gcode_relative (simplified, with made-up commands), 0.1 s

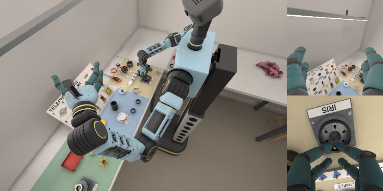R 383 -148 29, 0 0 -100, 22 97 0, 9, tips 19 -13 129, 19 12 130, -19 14 131, -19 -14 131. L 378 412 603, 69 -72 -7, -72 -69 6, 112, tips 19 66 131, 19 -66 131, -19 -66 131, -19 66 131. Base. Camera 70 616 937, 21 -52 -83, -93 -37 0

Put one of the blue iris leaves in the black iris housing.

T1 G91 G1 X-0.4 Y-0.3 Z1.7 A0.0 B0.0 C0.0 S23.3
